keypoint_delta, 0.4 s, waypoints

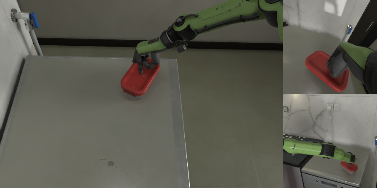R 32 785 639, -18 94 -29, -97 -12 21, 0, tips 21 44 81, 17 47 124, 6 44 75, -10 40 66. Camera 868, 3 83 56, 100 -4 0

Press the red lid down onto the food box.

R504512495491501505493501510t500500500i500501500m500500500r500500500
